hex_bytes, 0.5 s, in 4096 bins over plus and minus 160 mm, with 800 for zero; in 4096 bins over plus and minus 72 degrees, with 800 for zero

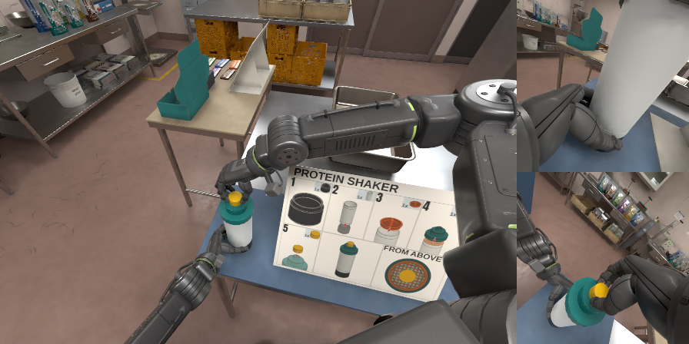R -54 429 315, -4 100 -3, -98 -3 21, 23, tips 14 21 104, 19 56 105, 4 58 105, -10 52 102, -23 53 92. L -58 628 316, 76 50 41, 48 0 -88, 65, tips 14 -1 104, 18 -78 105, 4 -79 105, -10 -77 102, -23 -76 91. Base. Camera 662, 0 73 68, 100 0 0

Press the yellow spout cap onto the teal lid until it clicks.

7FB7FC808800800800A7B7F86DC85180C8C482E7F788C82380082180080082180080080080080080080021D81B9F984880E6E37FF80675F7FF7FB79E7FA7FF7DC7F9800800800
